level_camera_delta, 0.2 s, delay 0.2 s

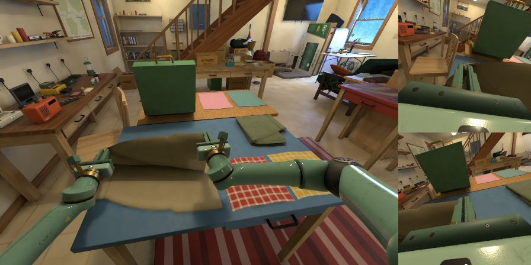R 31 363 506, -18 5 98, 98 0 18, 3. L -385 424 471, -16 5 99, 99 0 16, 10. Base. Head -20 34. Camera 1332, 0 57 82, 100 0 0

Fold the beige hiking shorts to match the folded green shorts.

R506537466498500500497 L503516483496499499495 B500500500
